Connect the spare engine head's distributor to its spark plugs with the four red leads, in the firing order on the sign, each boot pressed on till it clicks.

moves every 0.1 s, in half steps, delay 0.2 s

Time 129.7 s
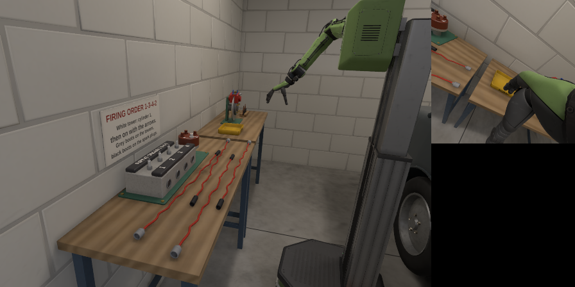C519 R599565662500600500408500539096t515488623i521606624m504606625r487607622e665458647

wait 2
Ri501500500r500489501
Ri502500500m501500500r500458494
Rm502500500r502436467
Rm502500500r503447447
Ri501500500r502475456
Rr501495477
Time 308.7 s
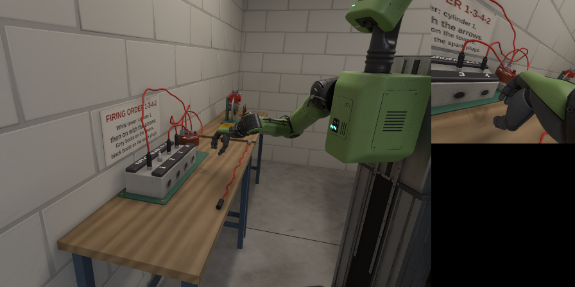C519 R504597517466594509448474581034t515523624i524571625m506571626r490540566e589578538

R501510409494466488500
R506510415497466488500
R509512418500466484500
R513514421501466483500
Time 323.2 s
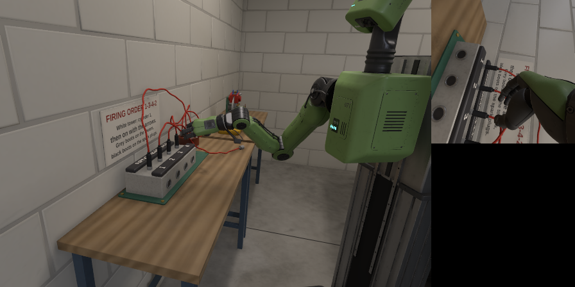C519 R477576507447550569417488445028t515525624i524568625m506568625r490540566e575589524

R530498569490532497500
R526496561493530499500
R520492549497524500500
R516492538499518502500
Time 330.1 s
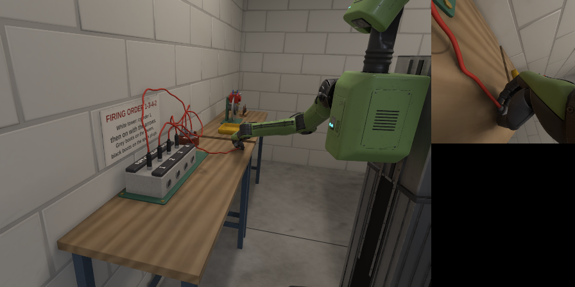C519 R539623608532583546444478580020t511527624i524560625m506565625r490540566e607570548

Rt504504500i499497499m500499500
Rt505515497i498493497m500494498r500501498
Rt506525492i498489495m499489496r500500497
Rt506528490i498487495m499487495
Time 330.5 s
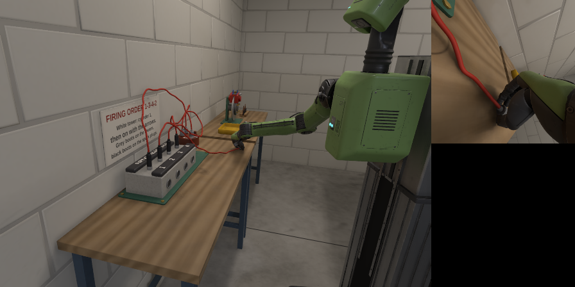C519 R539623609532583546444478580018t511527624i524557626m506564625r490540566e607570548

Rr500500497
Rr500500497
Rt505526490m500486494
Ri497488495r500500497
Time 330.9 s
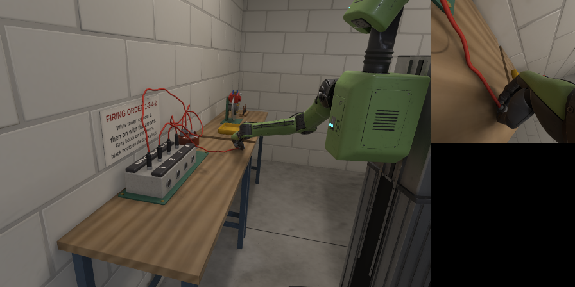C519 R539623609532583546444478580012t513532623i523553624m506564625r490540562e607570548

hold
Rr500501498
Rt504519494i499495498m499490497r500500501
Rt503505499i500506500m500498499r500500505
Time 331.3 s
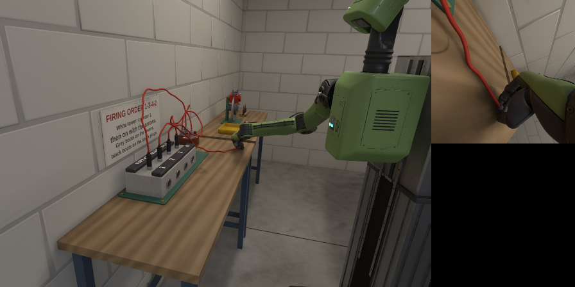C519 R539623609532583546444478580012t513532623i523553624m507564625r490540559e607570548

Rt502495501i501514501m500504501r500499506
Rt502493501i501514501m500505500r500500506
Rt503492501i500512500
Rt504491501i500505500m500502500
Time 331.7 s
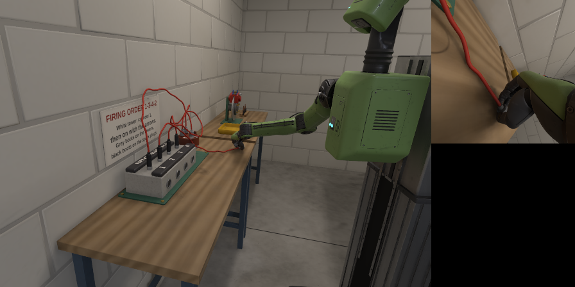C519 R539623609532583546444478580018t513531623i523562625m507567625r490540563e607570548

Rt504491502i500501500
Rt505490502i500498500m500499500
R504504501t505490502m500499500
R508504503t506489502i500499500
